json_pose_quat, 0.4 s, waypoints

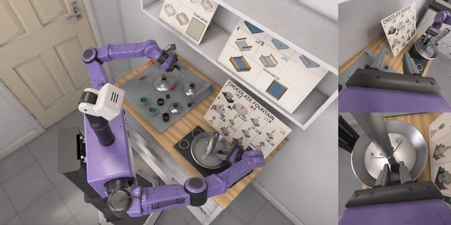R 579 -57 114, -46 55 -69, 77 64 0, 28. L 471 343 336, 73 -43 -53, -51 -86 0, 47. Base. Camera 199 -490 1325, 12 52 -85, 98 -22 0
{"right": {"position": [0.579, -0.057, 0.114], "rotation": [0.354, -0.391, -0.834, -0.164], "gripper": 0.028}, "left": {"position": [0.471, 0.343, 0.336], "rotation": [0.128, 0.843, -0.228, 0.470], "gripper": 0.047}, "base": [0.000, 0.000, 0.000]}

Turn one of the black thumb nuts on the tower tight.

{"right": {"position": [0.569, -0.041, 0.114], "rotation": [0.354, -0.392, -0.833, -0.165]}, "left": {"position": [0.471, 0.342, 0.337], "rotation": [0.128, 0.843, -0.228, 0.469]}}
